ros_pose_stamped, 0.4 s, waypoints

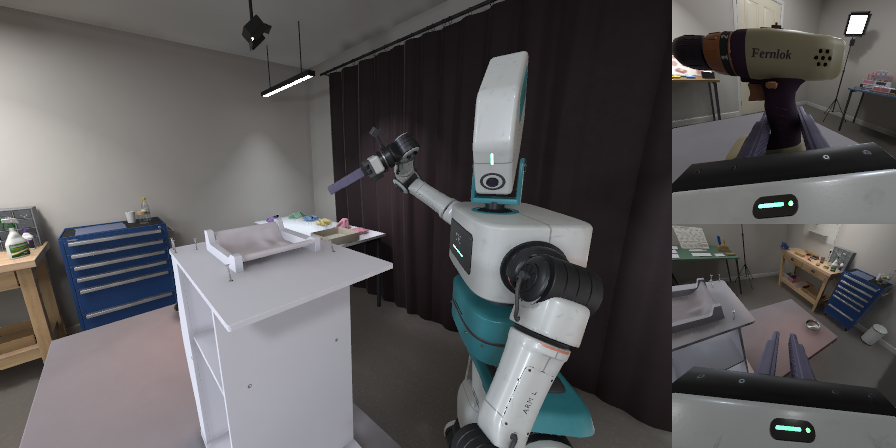R 497 -138 618, 87 10 -48, 13 -99 3, 18. L 401 673 131, -18 98 -2, 95 18 24, 47. Base. Camera 331 732 703, 18 -96 -22, -98 -17 -3
right_pose: {position: {x: 0.4970, y: -0.1382, z: 0.6180}, orientation: {x: -0.857, y: -0.062, z: -0.512, w: 0.019}}
right_gripper: {position: 0.0184}
left_pose: {position: {x: 0.4013, y: 0.6726, z: 0.1309}, orientation: {x: -0.388, y: -0.599, z: -0.510, w: 0.481}}
left_gripper: {position: 0.0469}
base: {forward: 0.0000, left: 0.0000, turn_left: 0.000}

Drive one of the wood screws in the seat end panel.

right_pose: {position: {x: 0.4964, y: -0.1397, z: 0.6176}, orientation: {x: -0.856, y: -0.062, z: -0.512, w: 0.019}}
left_pose: {position: {x: 0.4900, y: 0.7366, z: 0.2029}, orientation: {x: -0.415, y: -0.561, z: -0.631, w: 0.340}}
left_gripper: {position: 0.0370}
base: {forward: 0.0001, left: -0.0001, turn_left: 0.000}
